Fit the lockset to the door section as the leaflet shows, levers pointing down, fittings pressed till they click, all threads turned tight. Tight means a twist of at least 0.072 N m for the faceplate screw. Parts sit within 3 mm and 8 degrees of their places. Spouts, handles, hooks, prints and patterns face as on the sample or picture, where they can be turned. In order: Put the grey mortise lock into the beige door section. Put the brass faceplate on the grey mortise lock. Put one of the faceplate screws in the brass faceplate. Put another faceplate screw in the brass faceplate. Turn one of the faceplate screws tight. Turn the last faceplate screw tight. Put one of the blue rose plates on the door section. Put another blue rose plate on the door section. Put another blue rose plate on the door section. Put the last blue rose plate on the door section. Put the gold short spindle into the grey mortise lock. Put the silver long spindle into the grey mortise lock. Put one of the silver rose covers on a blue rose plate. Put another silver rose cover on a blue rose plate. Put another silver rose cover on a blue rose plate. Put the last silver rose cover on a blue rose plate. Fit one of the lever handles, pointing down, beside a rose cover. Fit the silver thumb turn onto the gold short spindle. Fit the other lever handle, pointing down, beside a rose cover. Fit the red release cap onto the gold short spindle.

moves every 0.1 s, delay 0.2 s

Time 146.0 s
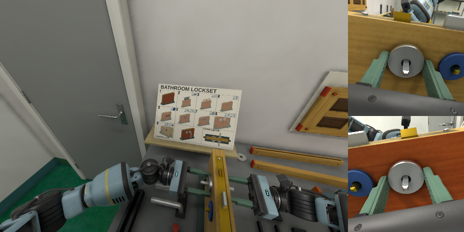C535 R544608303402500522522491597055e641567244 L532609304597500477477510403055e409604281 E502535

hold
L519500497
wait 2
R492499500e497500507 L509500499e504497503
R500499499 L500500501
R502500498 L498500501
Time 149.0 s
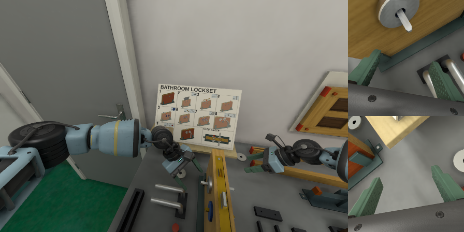C535 R585627339445578530562514577078e637549259 L518621314550583474421531447078e418559305 E502535

R514517534485520482500e462501547 L487522528515525516500
R512519529484519483500e458510545 L487526529514524515500
R509518524483517485500e453516542 L489526531514523513500
R505516517485513488500 L492525528512520510500
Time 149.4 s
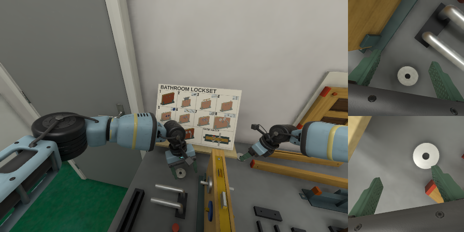C535 R594635357482596520587506549078e619549282 L512631327516598485402515491078e435555308 E502535

R502512511488509492500 L495522522509514507500
R501508505492505495500 L497514514506509504500
R499504501 L499506506
R499502499499500500500
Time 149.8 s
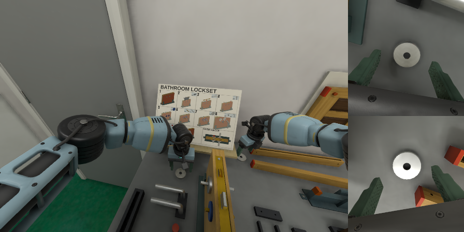C535 R597640364499600502595500532078e602556293 L509641338500600499402501518078e443558307 E502535

hold
hold
hold
R500507500500500500492 L500507500500500500493
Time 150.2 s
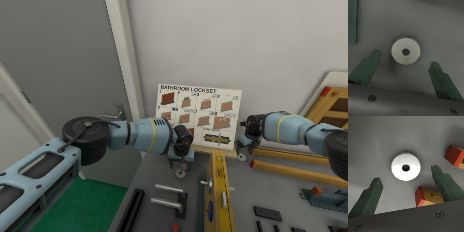C535 R597641365500600500595500532078e602556294 L509641339500600500402500520078e443558307 E502535

R500513500 L501513500
R499517500 L501518500
R500516501 L500517501501499500500
R500514500 L499515501
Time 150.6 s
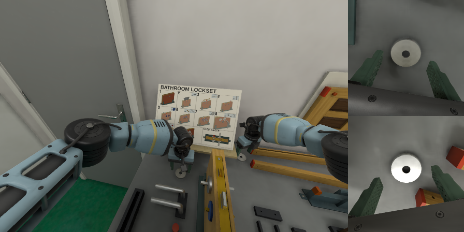C535 R597644364500600500595500532078e601558294 L509644339500600500402500520071e444560307 E502535

R500512500 L500512500
R500507500 L500508500
R500504500500500500460 L500504500500500500460
R500501500500500499460 L500501500500500500460
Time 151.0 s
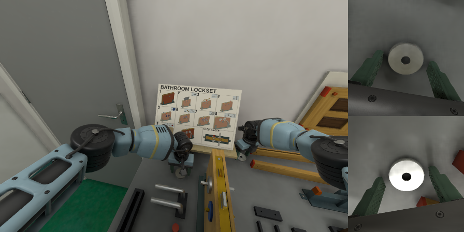C535 R597650365500600500595500532070e598564295 L509651339500600500402500519071e446564306 E502535

R500501500500500500460 L500501500500500500460
R500501500500500500490 L500501500500500500460
R500499500500500500490 L500499500500500500490
R500492500500499501490 L500493500500500500490
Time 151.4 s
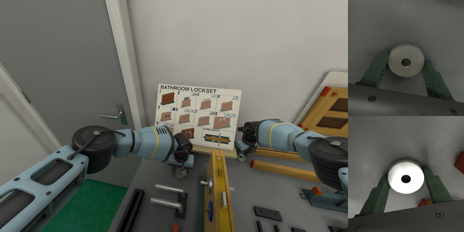C535 R597650365500600500595500532054e597564295 L509652339500600500402500519055e446565306 E502535

R499484501502496505500 L500485499500500499490
R497484500506491512500 L500480495498498496500e488485503
R495489498509486518500 L499479489495495493500
R494490496511483521500 L498476483492491489500
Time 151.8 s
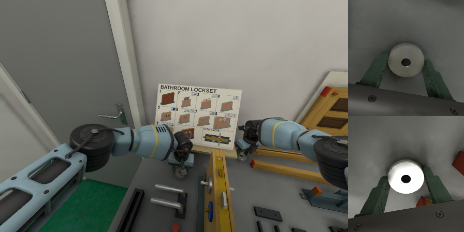C535 R596646365494600502593504536054e603560292 L509647338501600500402501519055e443561307 E502535

R494488494514482521500 L497471478489489485500
R493483491516483521500 L495466478488488484500
R493478489517485521500 L495465481487488485500
R494476487516487520500 L497469486488490487500
